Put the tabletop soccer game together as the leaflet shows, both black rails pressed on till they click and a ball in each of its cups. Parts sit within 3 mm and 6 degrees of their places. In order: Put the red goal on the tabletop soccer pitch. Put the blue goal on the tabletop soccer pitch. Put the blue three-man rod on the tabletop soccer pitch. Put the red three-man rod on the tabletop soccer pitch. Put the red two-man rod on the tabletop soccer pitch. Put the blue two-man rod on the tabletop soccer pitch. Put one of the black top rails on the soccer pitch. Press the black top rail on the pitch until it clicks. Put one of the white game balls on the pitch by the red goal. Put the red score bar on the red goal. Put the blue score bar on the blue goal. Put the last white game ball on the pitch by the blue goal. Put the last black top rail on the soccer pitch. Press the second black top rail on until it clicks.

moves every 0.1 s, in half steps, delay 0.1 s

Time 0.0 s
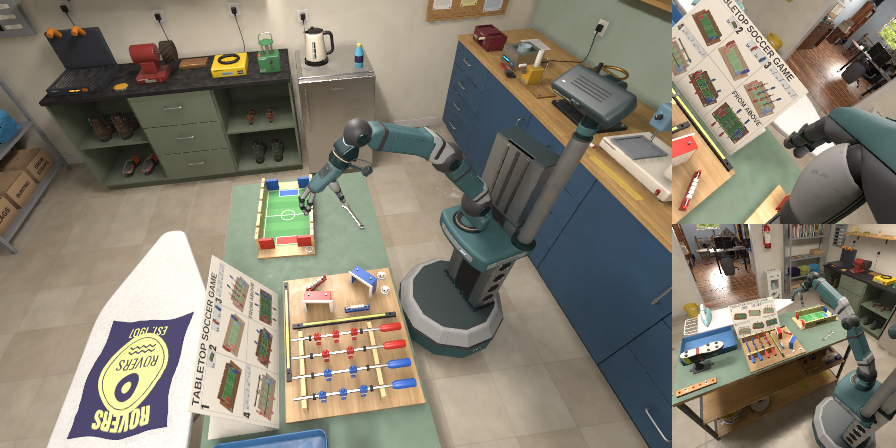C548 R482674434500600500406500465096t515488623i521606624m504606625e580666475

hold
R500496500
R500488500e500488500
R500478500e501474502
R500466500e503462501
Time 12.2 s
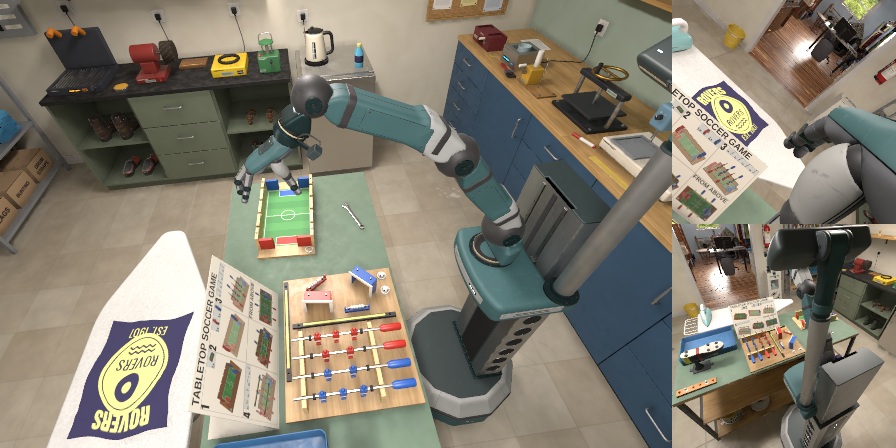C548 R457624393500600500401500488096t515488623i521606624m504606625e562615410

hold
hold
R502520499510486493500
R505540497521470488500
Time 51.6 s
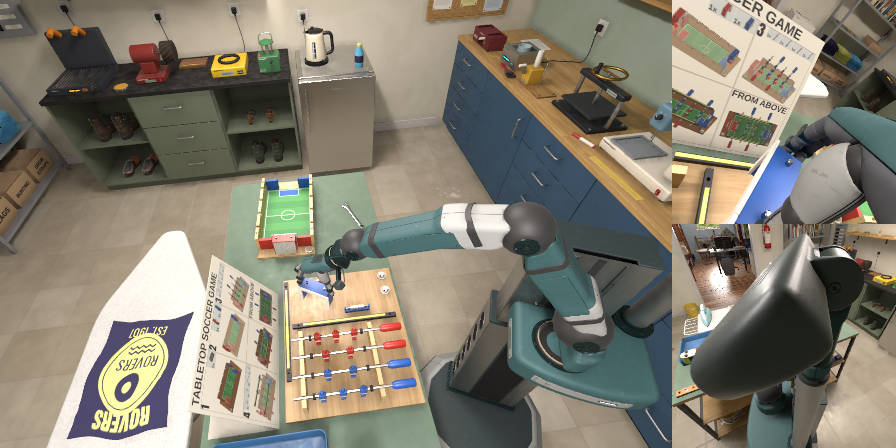C548 R473707377497600492407500536082t515496625i521593627m504593625e580618352

R499500498 B500500578
B500500577
B500500572
B500500563
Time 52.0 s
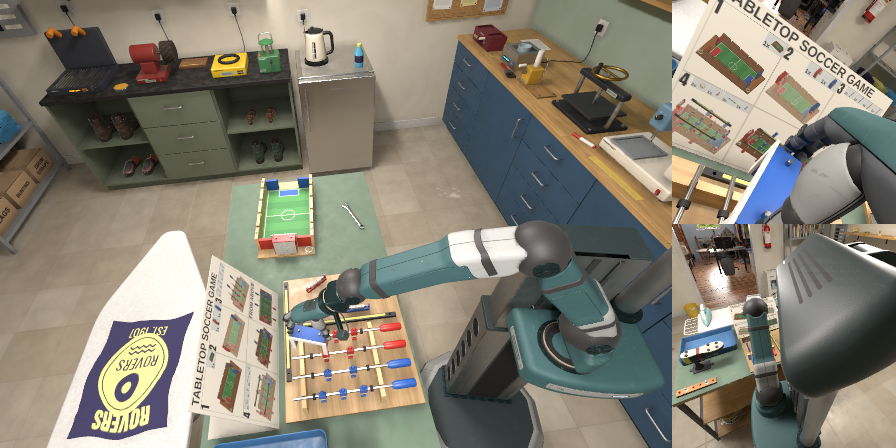C548 R472707341499600492401500515082t515496625i521593627m504593625e582618340

R501500502 B500500553
B500500540
B500500525
R500498500 B500500511
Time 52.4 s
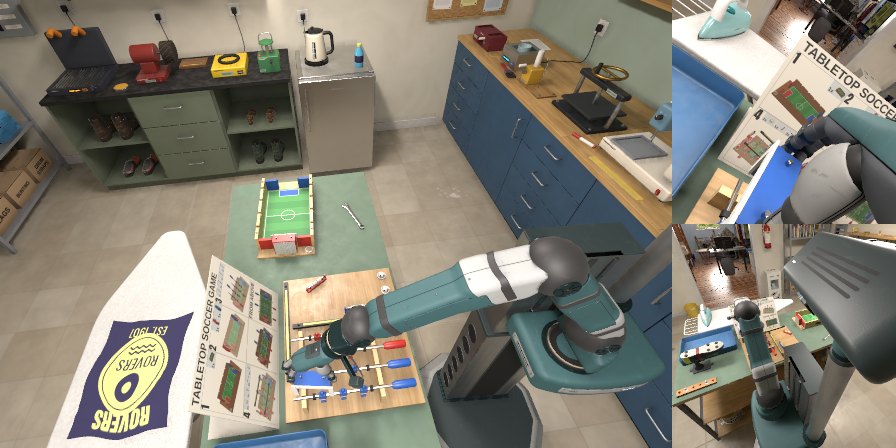C548 R475707318500600492400500501082t515496625i521593627m504593625e584618334

R499500503 B497500502
B493500499
B488500499
B483500499
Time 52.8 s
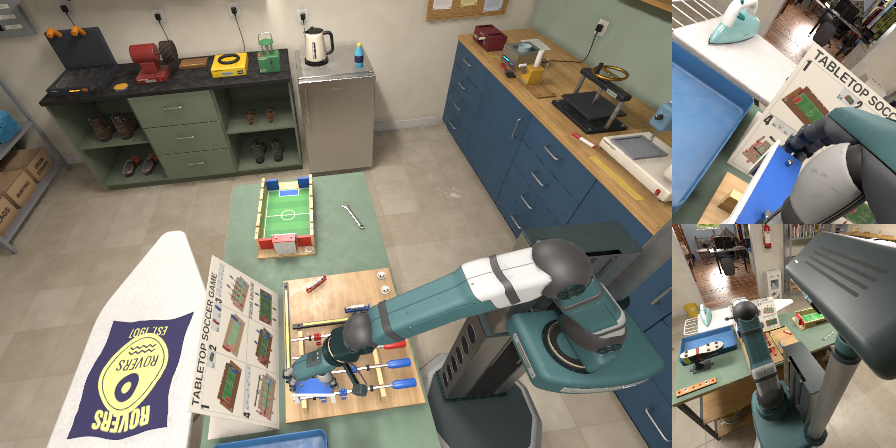C548 R475707319500600492400500500082t515496625i521593627m504593625e584618336

B478500500
B474500500
B469500501
R500498500 B465500500
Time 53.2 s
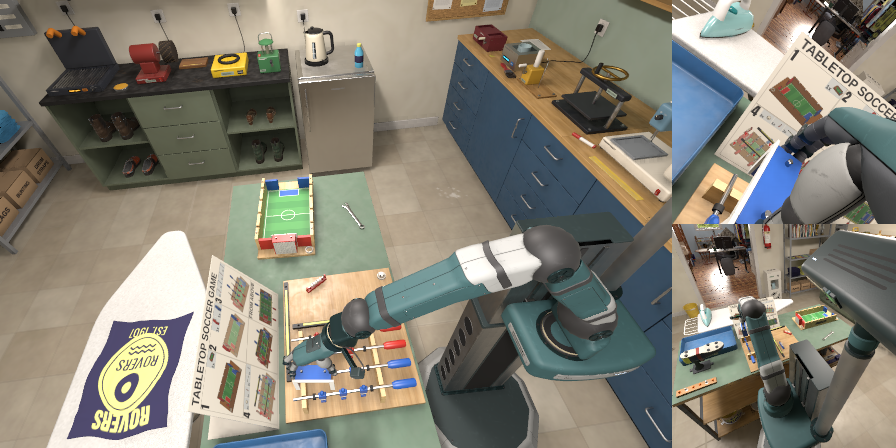C548 R475707328500600492400500500082t515496625i521593627m504593625e583618346

B460500501
B456500500
B452500501
Rt499514502i499492500m501491500 B449500501
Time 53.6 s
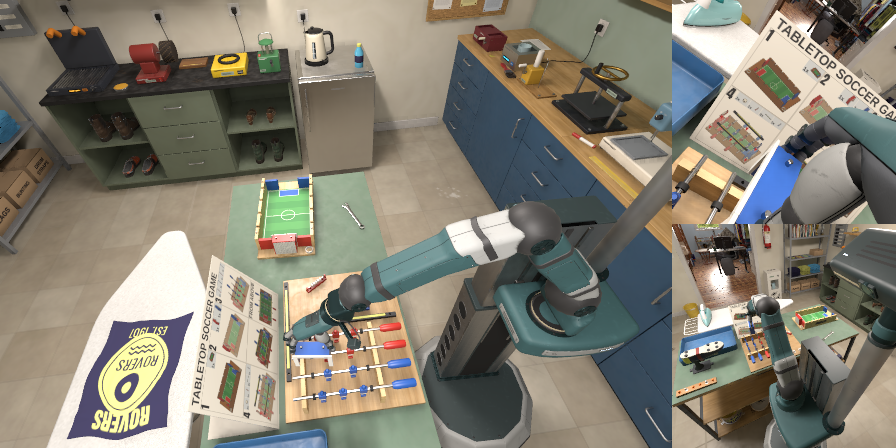C548 R473707345500600492400500500082t515496625i521593627m504593625e582618364

B444500501
B441500500
B438500500
B435500501
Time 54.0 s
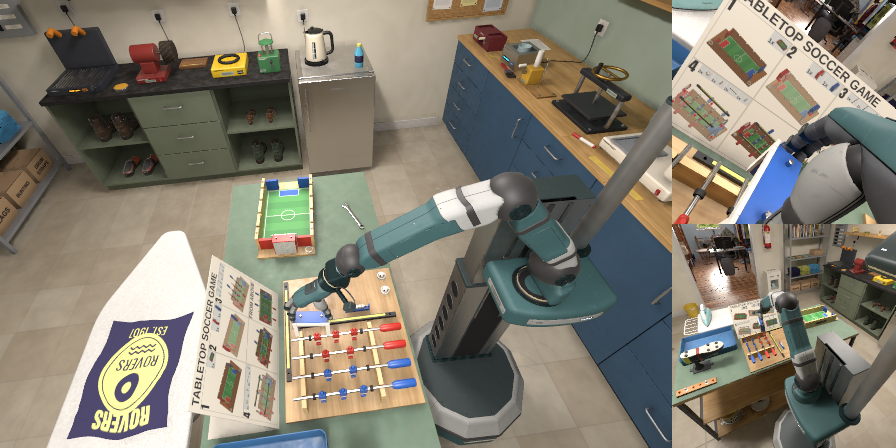C548 R472707368500600492400500500082t515496625i521593626m504593626e580618387

B432500501
B430500501
B427500501
B425500501
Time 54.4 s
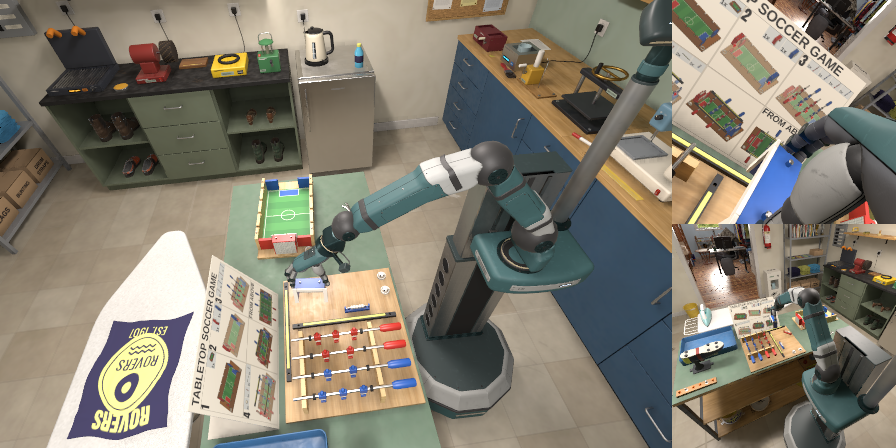C548 R469707395500600492400500500082t515496625i521593626m504593626e578618416

B423500501
B422500501
B421500501
B421500501
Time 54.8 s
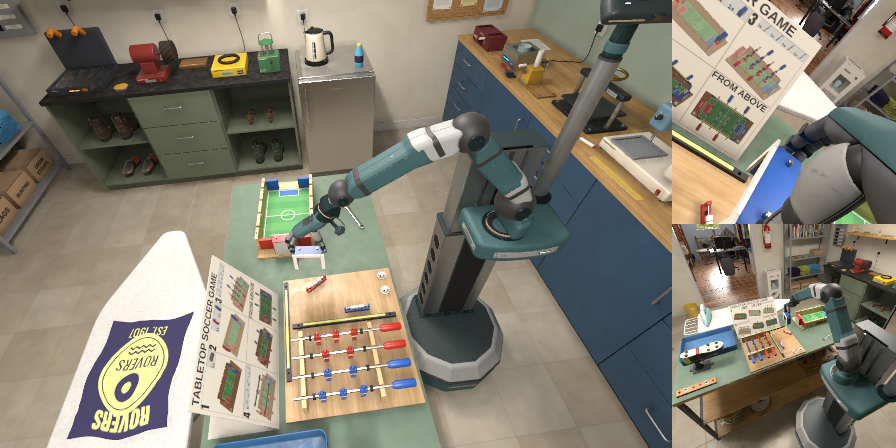C548 R466707430500600492400500500082t515496625i521593626m504593626e575618447

B420500501
B419500501
B419500501
B420500501
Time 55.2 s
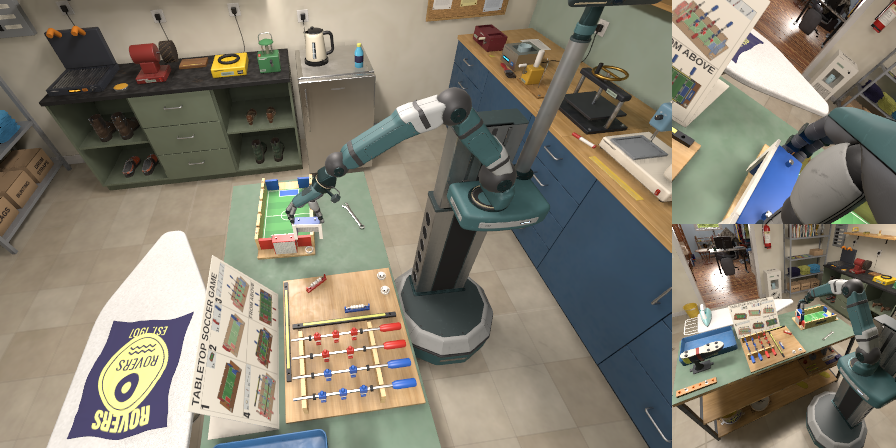C548 R464707459500600492400500499082t515496625i521593626m504593626e572618480

B422500501
B423500501
B424500501
B425500501
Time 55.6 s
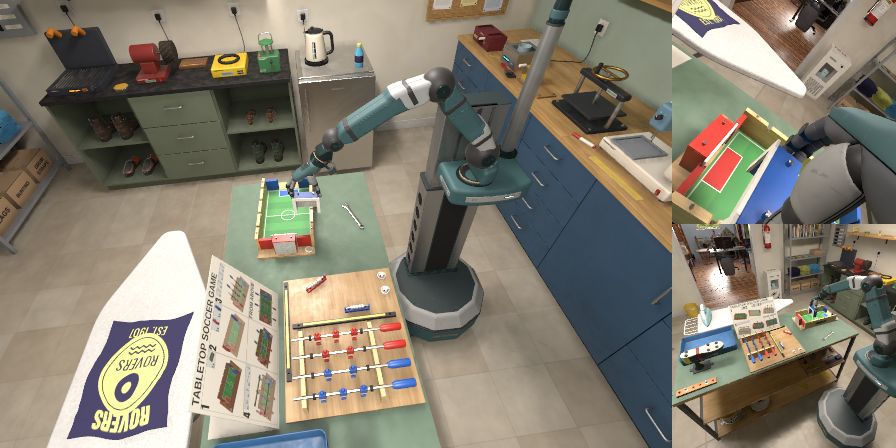C548 R461707490500600492400500499082t515496625i521593626m504593626e569618511

B426500501
B429500500
B431500500
B434500501
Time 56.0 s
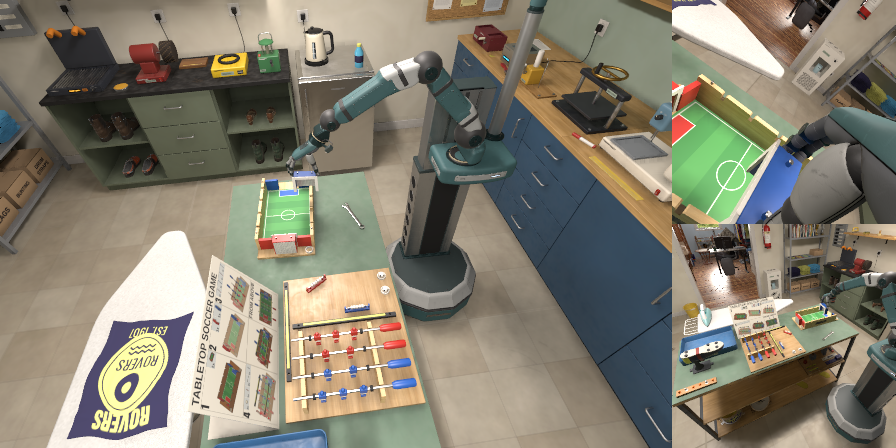C548 R458707520500600492400500499082t515496625i521593626m504593626e566618541

B437500501
B441500501
B444500500
B447500501
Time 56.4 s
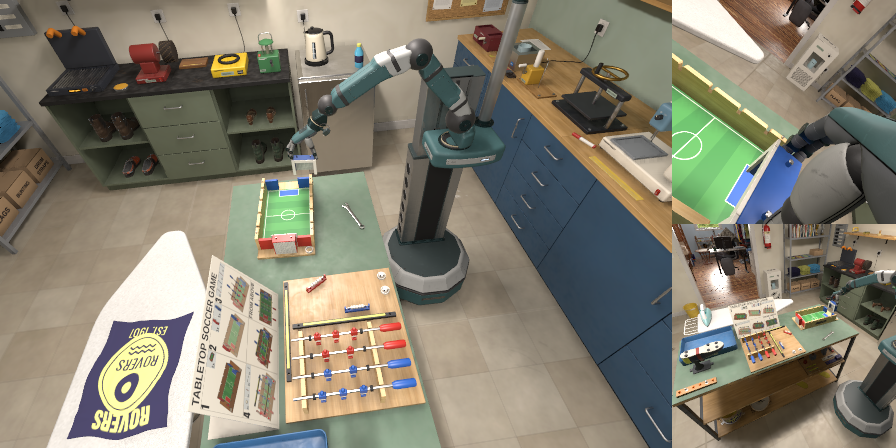C548 R456707544500600492400500499082t515496625i521593626m504593626e564618565

Rt501514502m500491500 B451500501
B455500501
B459500500
B463500500
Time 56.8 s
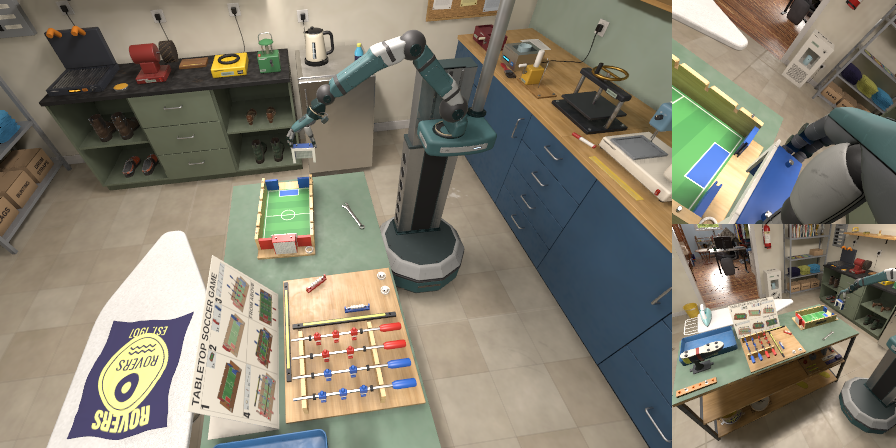C548 R454707566500600492400500499082t516496625i521593626m504593626e562618584

B468500500
B473500500
B477500500
B482500500
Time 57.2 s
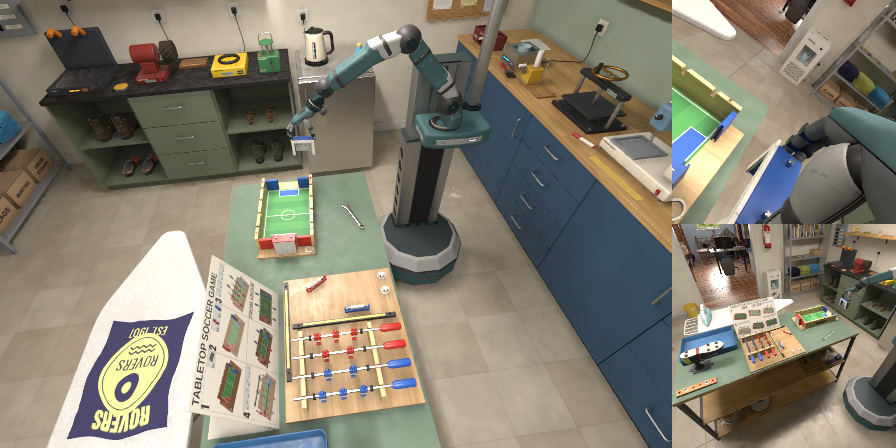C548 R453707576500600492400500499082t516496625i521593626m504593626e561618596

Rt499514502 B487500500
B492500500
hold
hold
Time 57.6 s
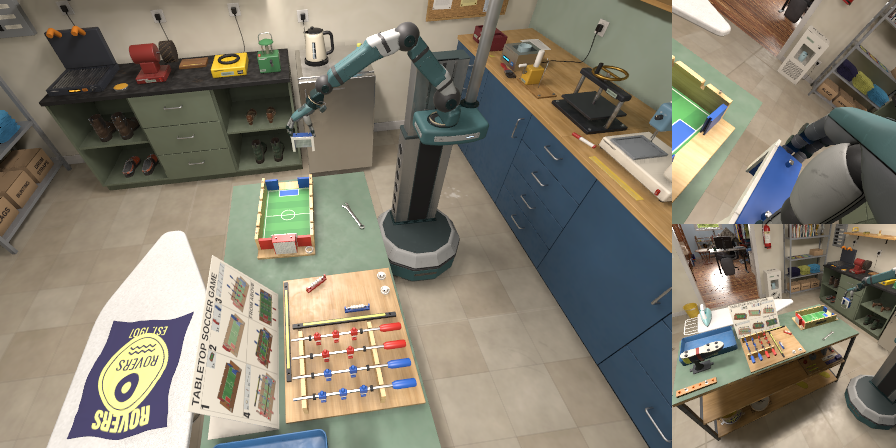C548 R452707581500600492400500499082t515496625i521593626m504593626e561618600

hold
hold
hold
hold
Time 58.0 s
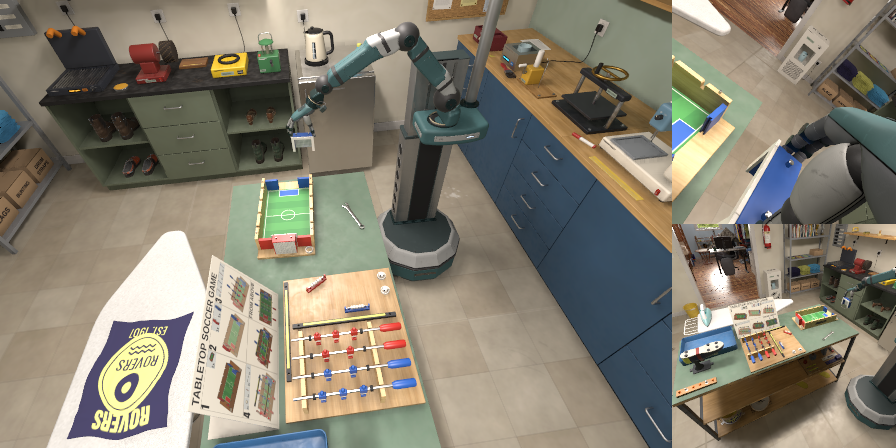C548 R452707581500600492400500499082t515496625i521593626m504593626e561618600

hold
R484512480500498500500
R466526458497496499500
R453540438497496499500
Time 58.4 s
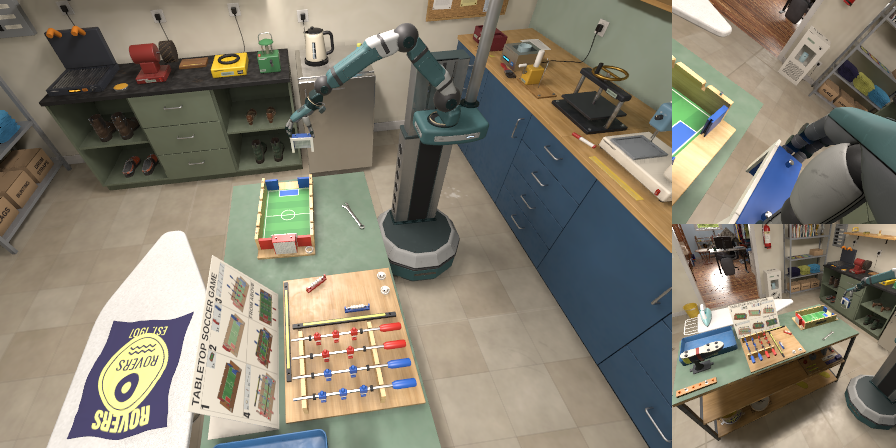C548 R449709577501600491400500497082t515496625i521593626m504593626e557621598

R446544428496496501500
R444544425496494501500
R444544425496496501500
R448542431496496501500
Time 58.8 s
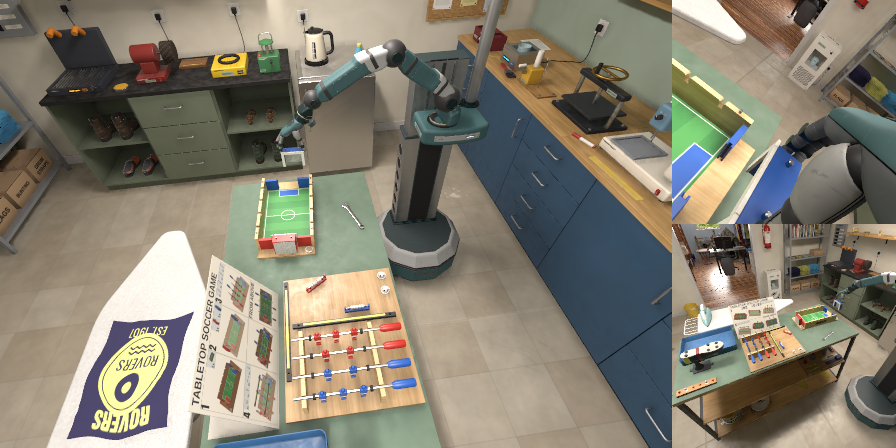C548 R438718563502599489400501494082t515496625i521593626m504593626e546634591

R459534443
R476520465
hold
hold
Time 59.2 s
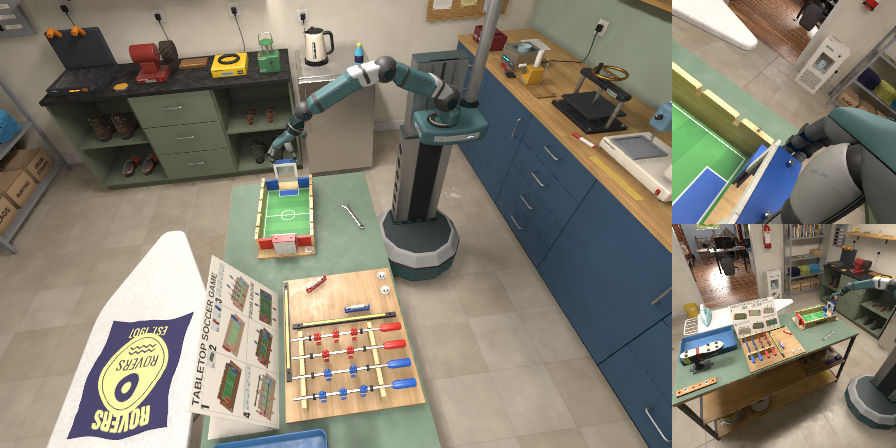C548 R432723555502599487400501493082t515496625i521593626m504593626e541643588

Rt498514502i500492501
hold
R500500500500500500500
R500490510
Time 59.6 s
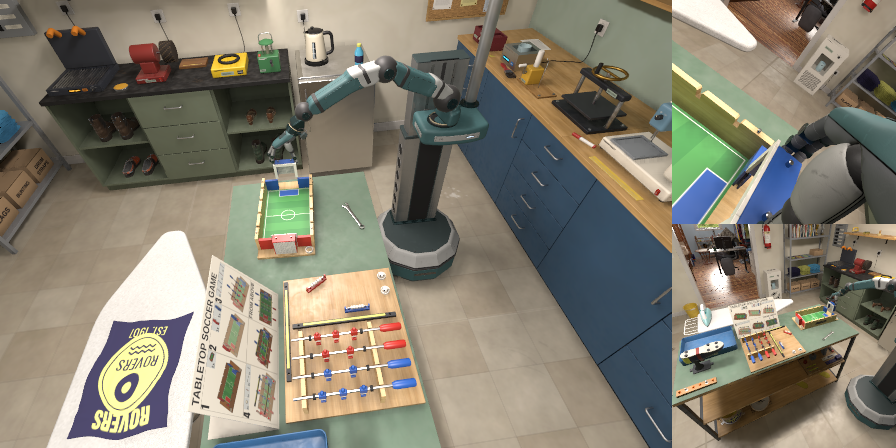C548 R432723555502599487400501493082t514496625i521593626m504593626e541642588

R498474526500504500500
R495460539500506500500
R495456542500506500500
R495464532500504500500t501514502i500493501
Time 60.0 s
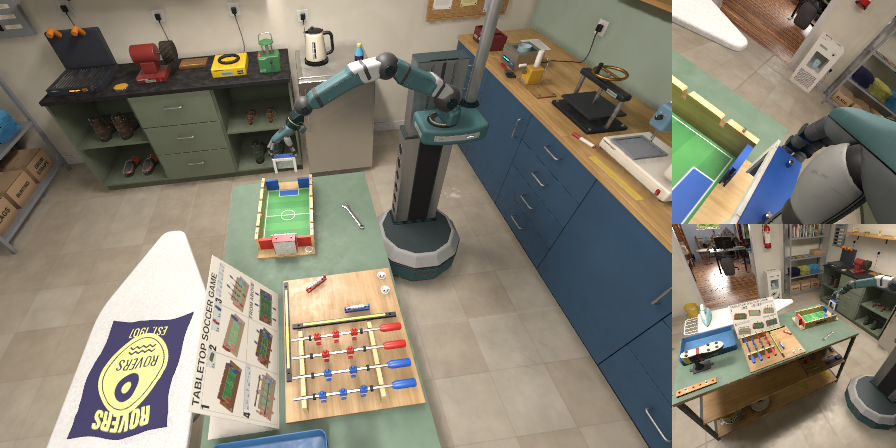C548 R432717561501599487400500496082t514496625i521593626m504593626e543639591

R498482518
R500496507500502500500
hold
R500500500
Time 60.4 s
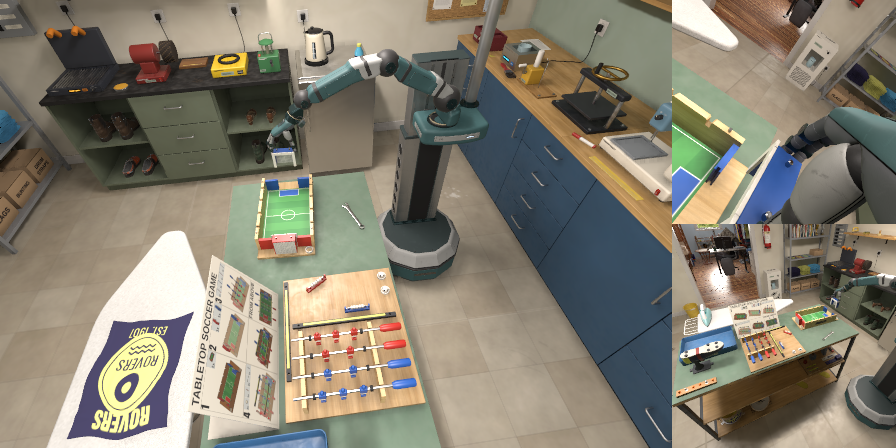C548 R431714564501599487400500497082t515496625i521593627m504593626e543638592

B504500500
B517500500
B532500500
B542500499
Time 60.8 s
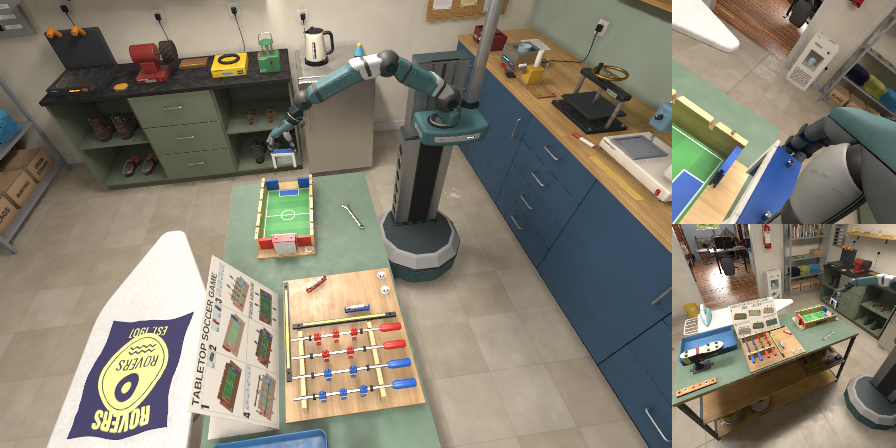C548 R432714558501599487400500497082t515496625i521593627m504593626e544638586

B540500499
B528500499
hold
hold
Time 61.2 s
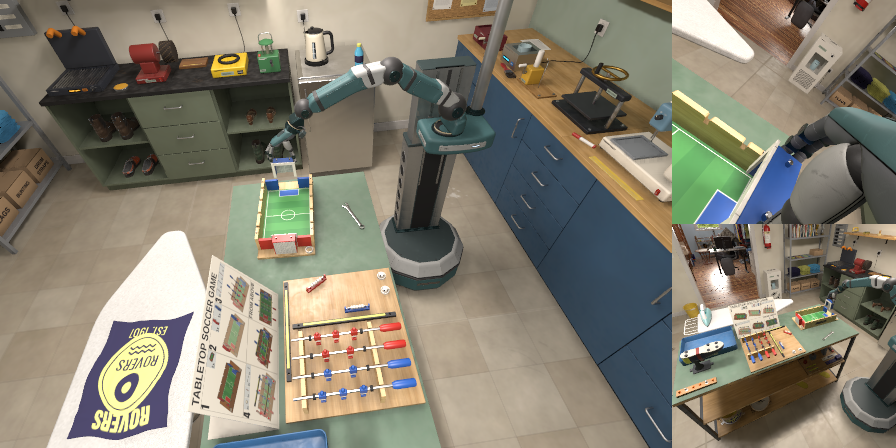C548 R433715546501599487400500497082t515496625i521593627m504593626e545638574

hold
hold
hold
hold
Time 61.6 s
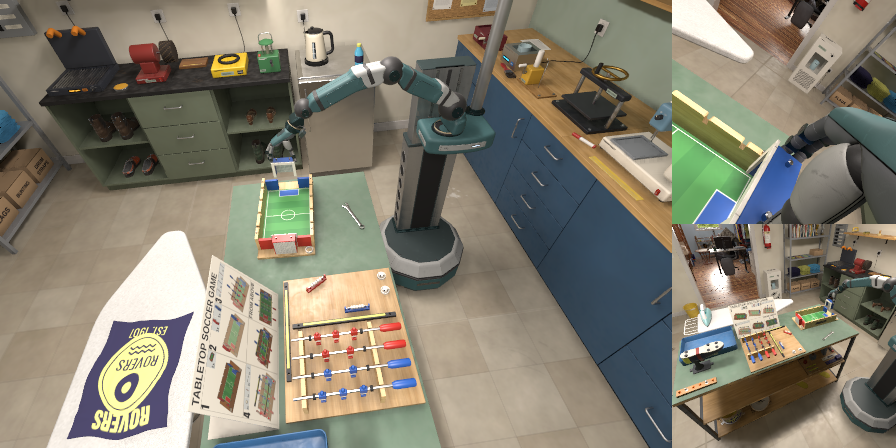C548 R433715546501599487400500497082t515496625i521593627m504593626e545638574

hold
R499516516503498501500
R497532531507494500500
R497542541510492500500
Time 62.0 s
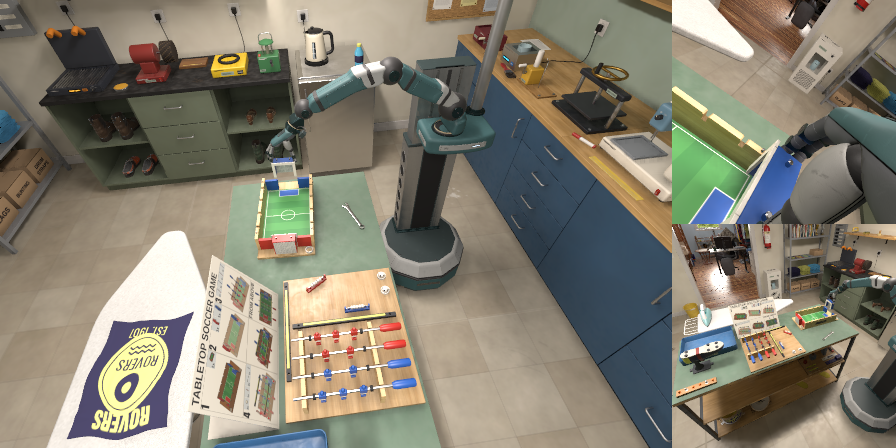C548 R433718549501599489400500496082t515496625i521593627m504593626e544639575

R497540538510494500500
R501526526506496501500
hold
R501500502
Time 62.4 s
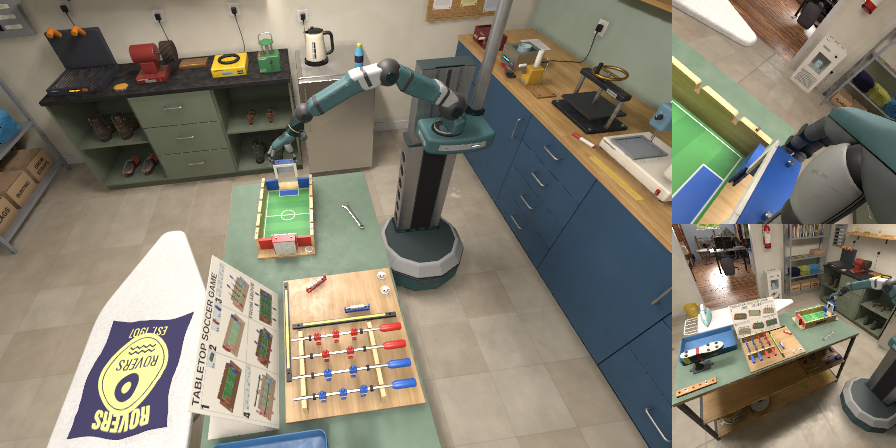C548 R432723555501600494400500493082t515496625i521593627m504593626e543640577

hold
hold
R500502500
R501504497498502501500
R501506497
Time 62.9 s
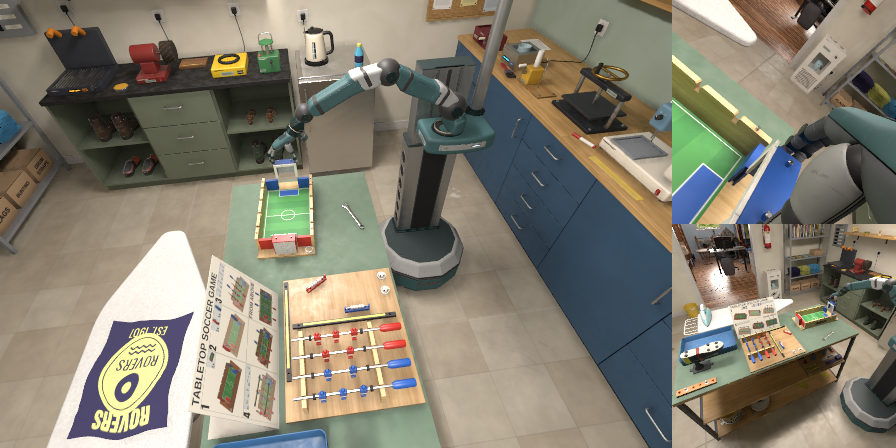C548 R432724555500600493400500493082t515496625i521593627m504593626e543641577

R502506499
R503506501t501514502i499492501
R500508500
R500510500
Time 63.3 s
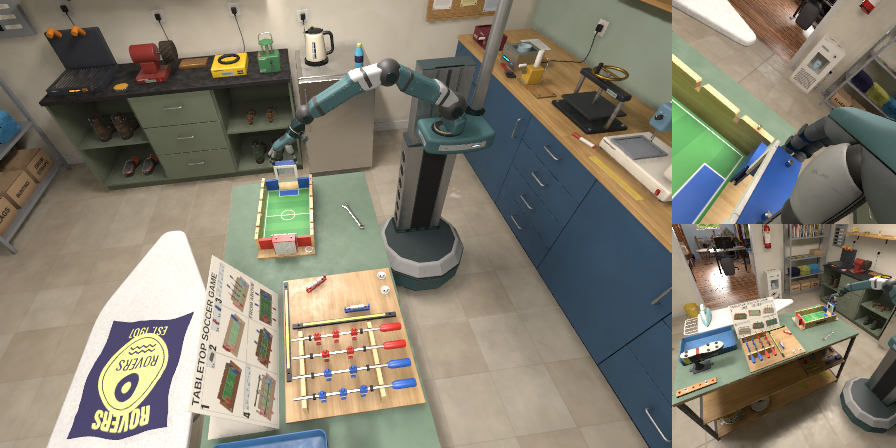C548 R433725555500600493400500493082t515496625i521593627m504592626e542641577

R500512500
R502510499
R500512500
R500512500
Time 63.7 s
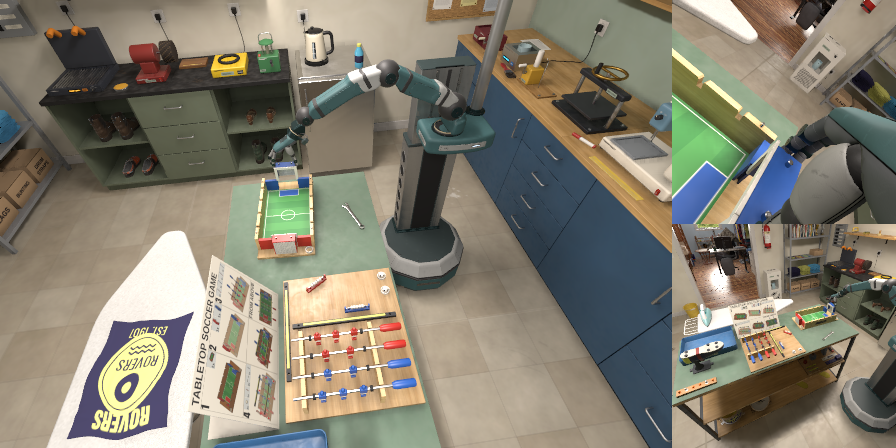C548 R433728554500600493400500493082t516495625i520593627m504592626e542642577

R501512502
R501510502
R501510502
R498512501
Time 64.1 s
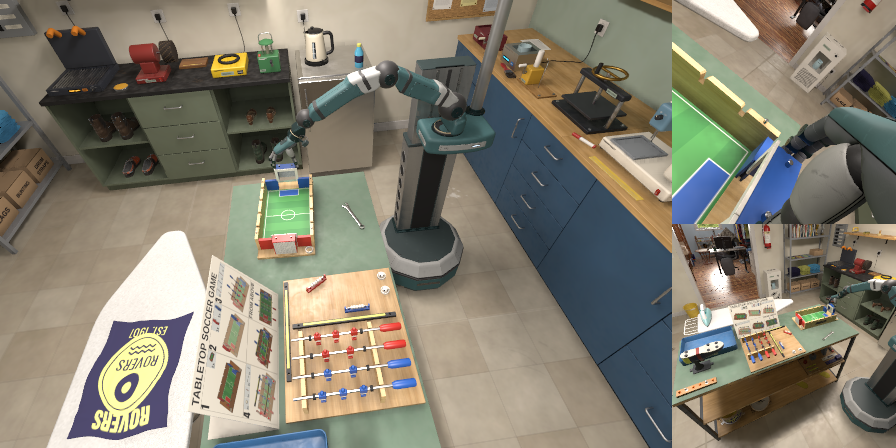C548 R433730554500600493400500493082t515496625i520593627m504592626e541643577

R500512500
R500512500
R501512502
R499512503
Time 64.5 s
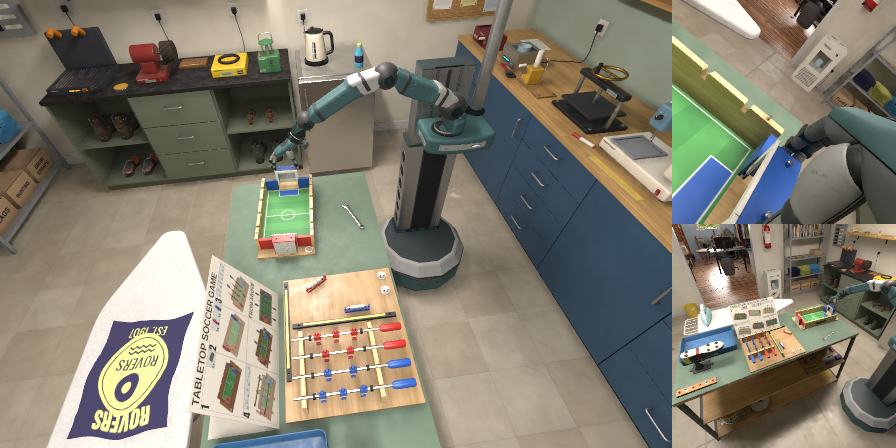C548 R433732554500600493400500493082t515495625i520592627m504592626e541644576

R501512502
R500510500
R500510500
R500510500
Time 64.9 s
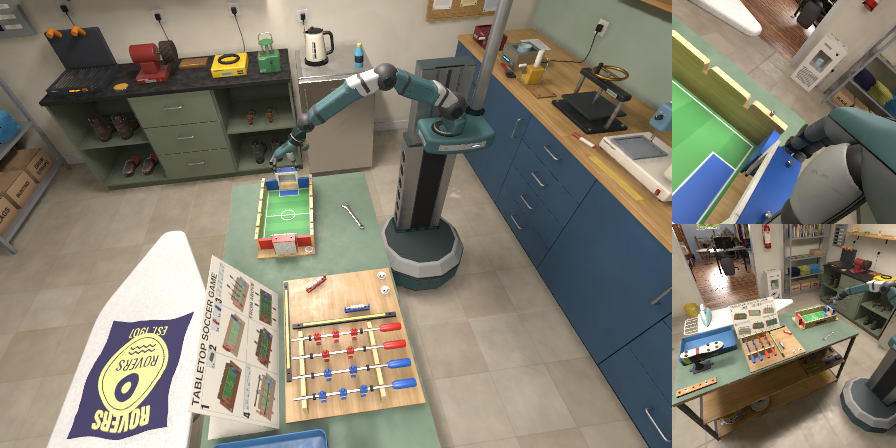C548 R433735554500600493400500493082t515495625i520592627m504592626e540645576

R501512502
R501512502
R499512503
R500512500
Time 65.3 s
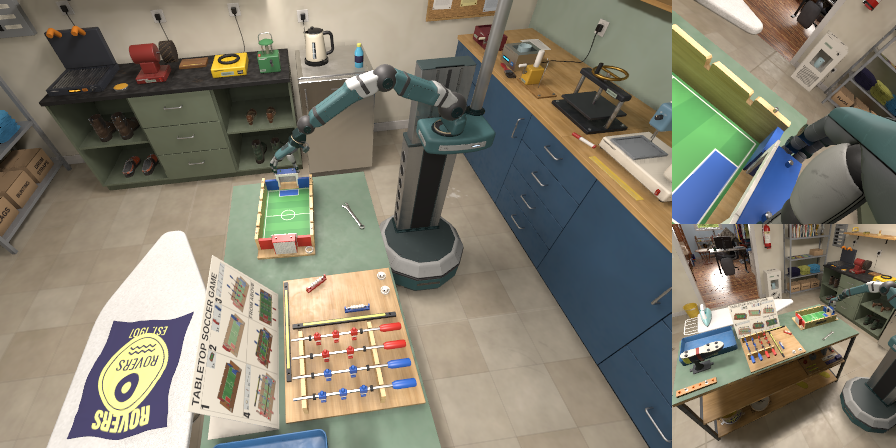C548 R433737555500600493400500493082t515496625i520593627m504592626e540646576

R500512500
R500510500
R501508502
hold
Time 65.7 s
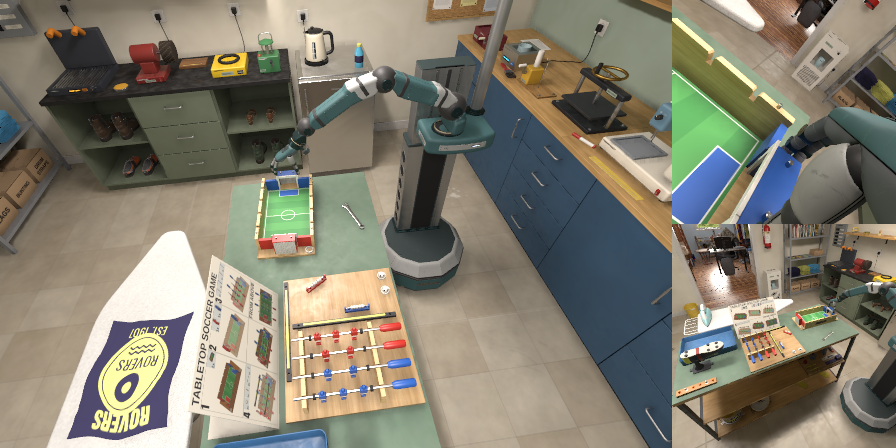C548 R433739555500600493400500493082t515495625i520592627m504592626e539647576

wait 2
R500502500t500507501i500496500m500496500
Rt499500500i500500501m500500501
Rt500498500i500502500m500502500
Rt500497499i500504500m500504500
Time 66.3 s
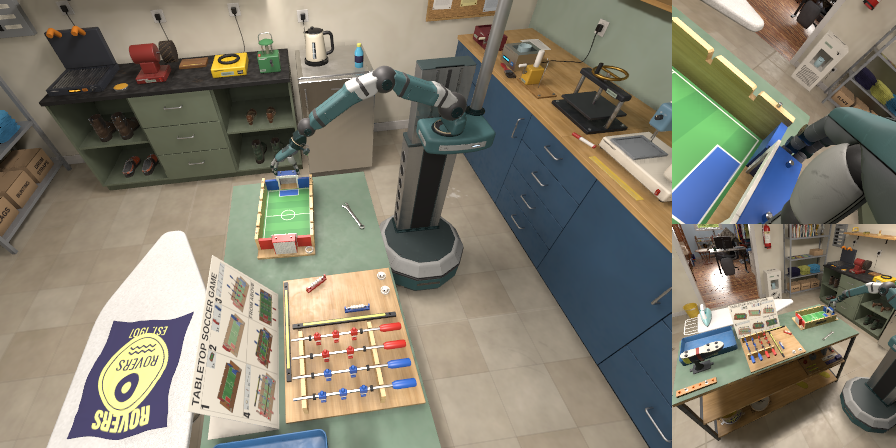C548 R433739555500600493400499493086t514493625i520594627m504594626e539647576

Rt501496499i500507498m500513499
Rt501496499i500509498
Rm500507499
Ri501506498
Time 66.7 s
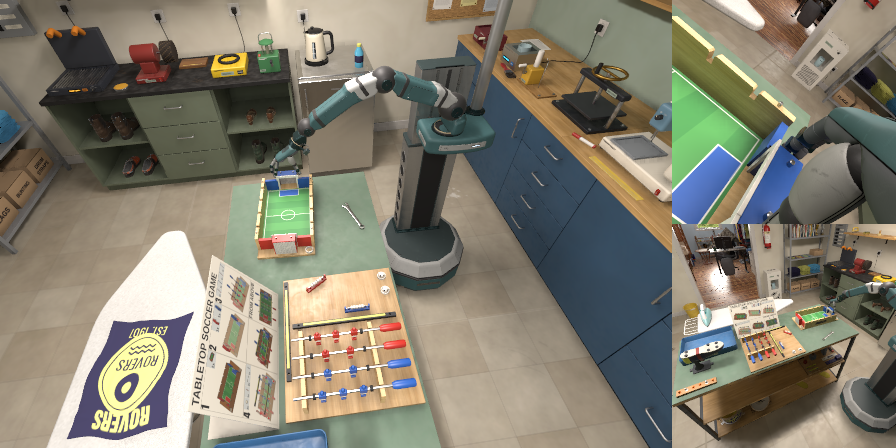C548 R433739555500600493400500493096t516489623i520601626m504606625e539647576

R500484500
R500460500
R512444482506490498500
R532446451516472491500
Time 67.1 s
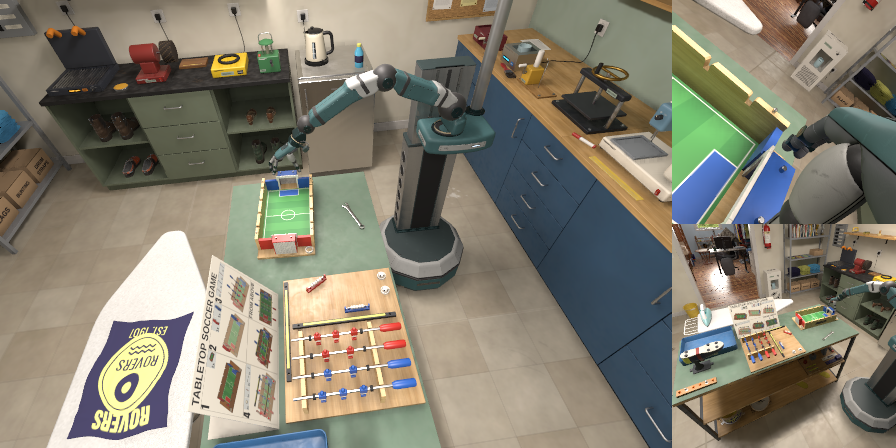C548 R433733554501600494400500491096t516488623i521602625m504606625e541644576

R550458425523456484500
R559470409528446481500
R564478403530442480500
R565480400528440481500
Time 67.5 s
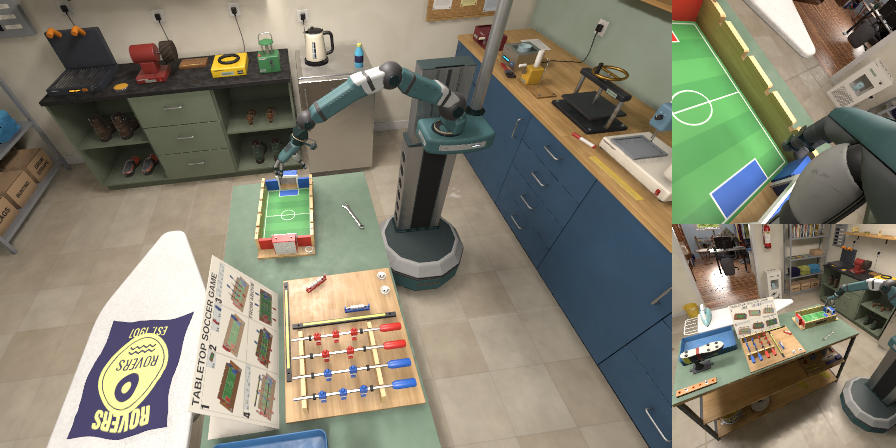C548 R445726538510598515410516459096t516488623i521602626m504606625e544641568

R564482406525442480500
R557486417522448483500
R540492441514462488500
R519496470507482495500
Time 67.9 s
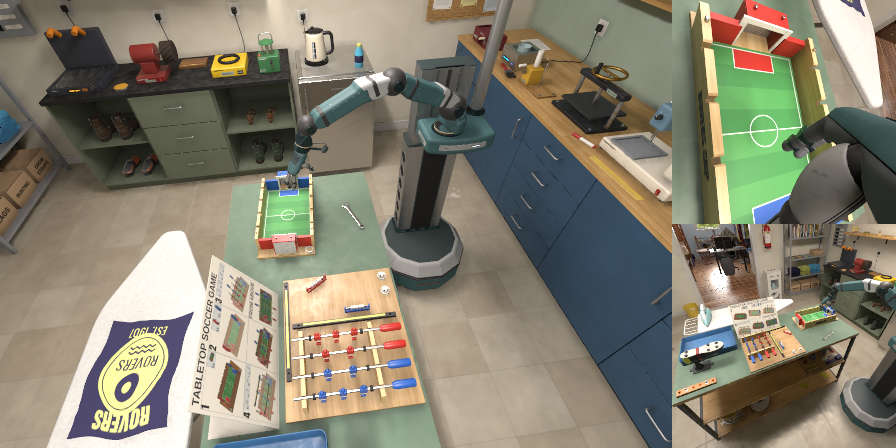C548 R456722522512593534432533434096t516488623i521602626m504606625e546643560

hold
R502500499
hold
hold
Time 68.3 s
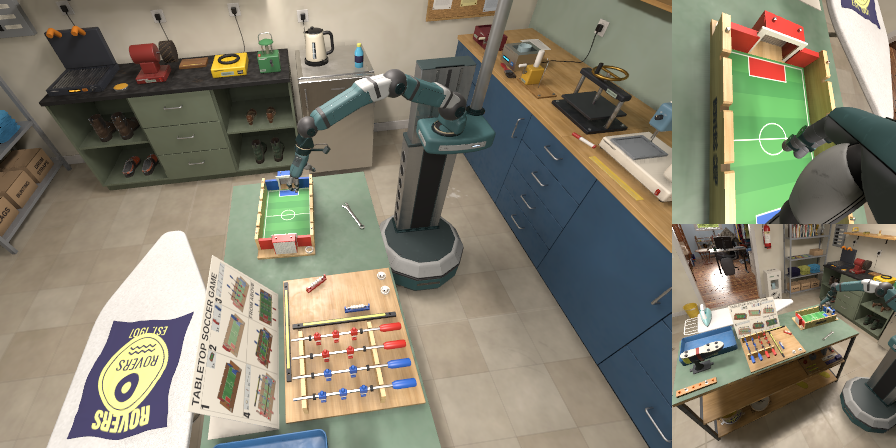C548 R457722521512593535434533433096t516488623i521602626m504606625e546643559

B503500500
B510500500
B520500500
B531500500
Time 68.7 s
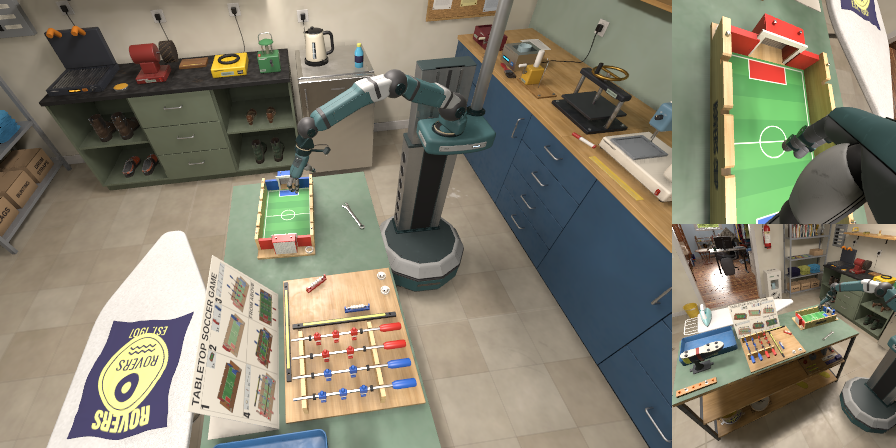C548 R457722518512593534434533433096t516488623i521602626m504606625e547643555

B541500500
R501500497 B550500500
B558500500
B564500500
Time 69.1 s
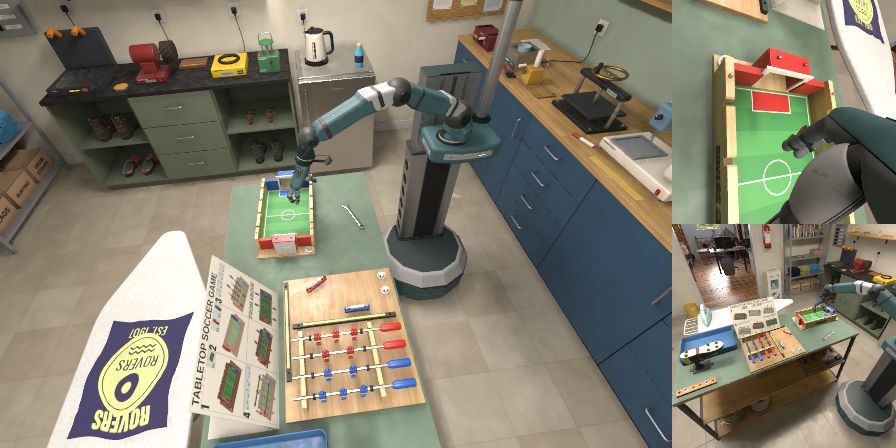C548 R459722498512593534434533433096t516488623i521602626m504606625e549643536

B569500500
B571500500
B572500501
B570500501
